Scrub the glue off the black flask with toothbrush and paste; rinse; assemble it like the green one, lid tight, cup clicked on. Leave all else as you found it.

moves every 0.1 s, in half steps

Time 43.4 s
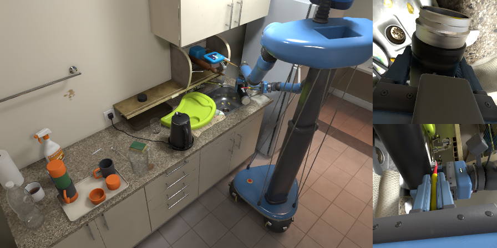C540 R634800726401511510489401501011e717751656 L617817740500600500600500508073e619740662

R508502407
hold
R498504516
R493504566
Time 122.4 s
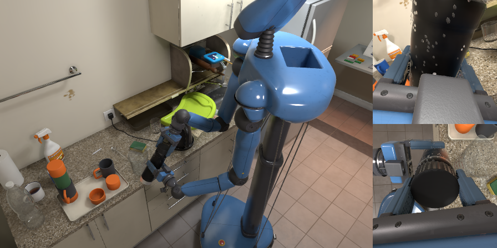C540 R464759505453585476429479567070e550752554 L451778504440489579564552556074e561756461

hold
hold
R502500499499498498516
hold
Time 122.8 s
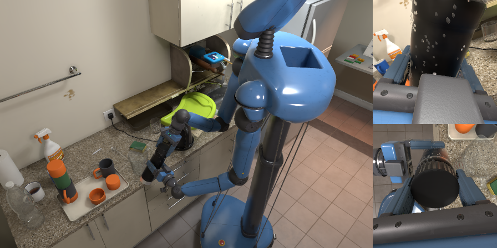C540 R464759505453585476429479567070e550752554 L451778504440489579564552556074e561756461

hold
hold
hold
hold
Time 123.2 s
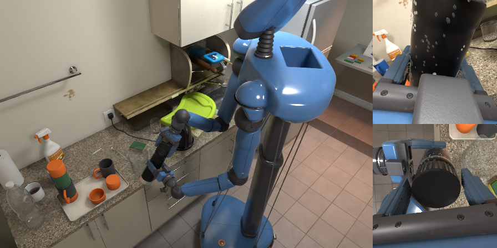C540 R464759505453585476428480566086e549752554 L451778504440489579565552556074e561756461

R505492502
R513478505
R520462511503498501500
R528448519505494502500
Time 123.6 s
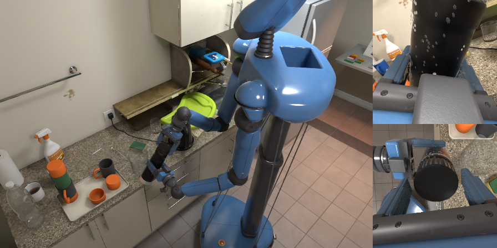C540 R467754506453585476428479566086e549752554 L451778504440489579565552556074e561756461

R525452522516482506500
R512468523528464510500
R497486523538450512500
R488500523548442515500
